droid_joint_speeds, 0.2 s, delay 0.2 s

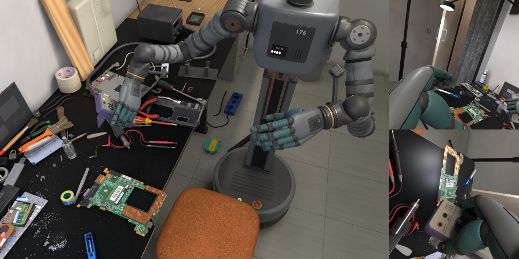R joints -10 42 37 113 45 -77 -64, 389 -485 155, 25 -63 -73, 80 56 -21, 55, tips 20 13 127, 25 89 127, 2 78 130, -13 80 122, -34 110 98. L joints 32 20 -14 117 67 -64 37, 452 -16 334, -5 -88 -48, -91 23 -34, 90, tips 15 6 124, 21 -99 125, 4 -99 125, -12 -100 122, -28 -100 105. Torso joints 711. Camera 1020 -11 907, -64 -21 -74, -32 95 1

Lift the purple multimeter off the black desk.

[0.00, 0.19, -0.24, 0.18, 0.28, -0.08, -0.31, 0.58, 0.000, 0.000, 0.000, 0.000, 0.000, 0.000, 0.000, 0.000, 0.000, 0.000, 0.000, 0.000, 0.000, 0.000, 0.000, 0.20, -0.09, -0.33, -0.05, -0.20, 0.03, -0.34, 0.06, 0.000, 0.000, 0.000, 0.000, 0.000, 0.000, 0.000, 0.000, 0.000, 0.000, 0.000, 0.000, 0.000, 0.000, 0.000, 0.000]
